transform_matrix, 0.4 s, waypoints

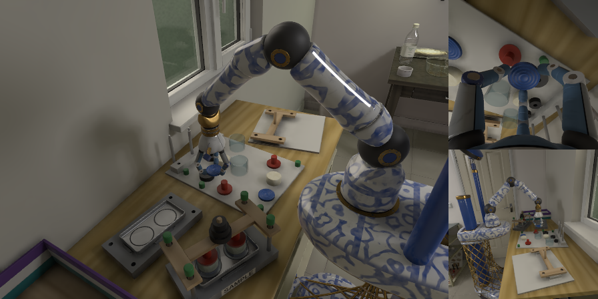R 540 17 100, -1 -1 -100, 99 -15 -1, 54, tips 0 -33 147, 31 18 146, -32 18 146. Base. Camera 103 690 744, 41 -71 -58, -88 -47 -5
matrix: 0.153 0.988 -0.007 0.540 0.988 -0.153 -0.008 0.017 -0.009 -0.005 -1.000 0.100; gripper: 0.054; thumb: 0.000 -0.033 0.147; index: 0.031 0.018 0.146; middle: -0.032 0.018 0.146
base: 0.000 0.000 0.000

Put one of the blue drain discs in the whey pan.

matrix: -0.171 0.985 -0.008 0.582 0.985 0.171 -0.001 0.158 0.000 -0.008 -1.000 0.088; gripper: 0.039; thumb: 0.000 -0.031 0.147; index: 0.028 0.016 0.145; middle: -0.029 0.017 0.146
